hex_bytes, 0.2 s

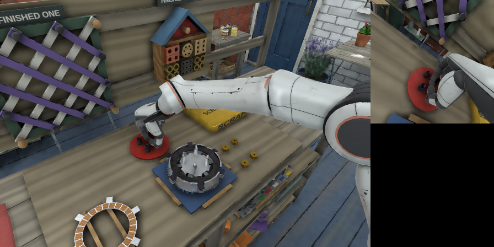R -114 579 609, 0 100 -1, -64 0 77, 6, tips 24 45 155, 26 81 158, 9 64 89, -15 61 80, -31 59 72. Base. Camera 614, 2 63 78, 100 -3 0

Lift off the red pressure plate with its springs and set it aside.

80780082A800800800FFF800800800800800800800800800800800800800800800800800800
